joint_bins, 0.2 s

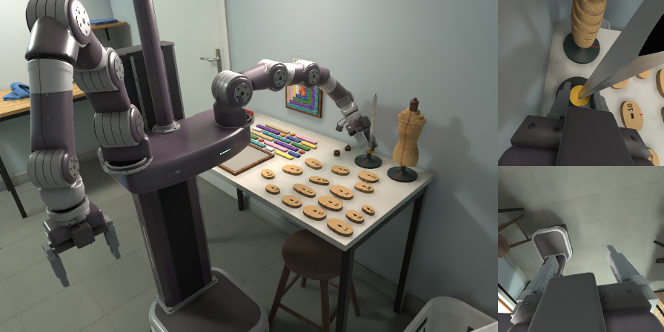R joints 41 14 17 116 0 32 -41, 307 -400 1006, 0 0 -100, 0 -100 0, 94. L joints 85 86 2 43 -130 -61 59, 258 718 832, 67 -6 -74, -9 -100 0, 39. Torso joints 746. Base. Camera 941 -494 1514, -67 56 -49, 66 75 -6

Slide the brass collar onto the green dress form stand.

128 128 128 128 128 128 128 255 128 129 128 127 128 128 128 80 128 128 128 128
